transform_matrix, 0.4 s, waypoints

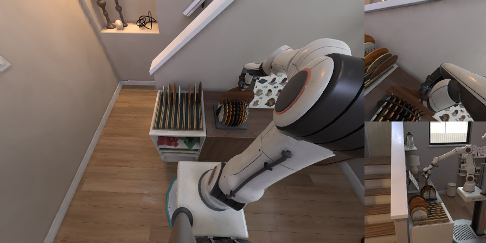R 606 -195 300, 5 -5 -100, 100 -1 5, 0, tips 21 55 176, 33 77 178, 8 77 177, -15 61 79, -31 59 72. Base. Camera 11 158 811, 54 2 -84, 3 -100 0
matrix: 0.013 0.999 0.050 0.606 0.999 -0.010 -0.054 -0.195 -0.053 0.051 -0.997 0.300; gripper: 0.000; thumb: 0.021 0.055 0.176; index: 0.033 0.077 0.178; middle: 0.008 0.077 0.177; ring: -0.015 0.061 0.079; little: -0.031 0.059 0.072
base: 0.000 0.000 0.000

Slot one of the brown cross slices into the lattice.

matrix: 0.030 0.998 0.057 0.605 0.998 -0.027 -0.053 -0.195 -0.051 0.058 -0.997 0.273; thumb: 0.022 0.067 0.172; index: 0.032 0.071 0.176; middle: 0.008 0.072 0.175; little: -0.030 0.059 0.072
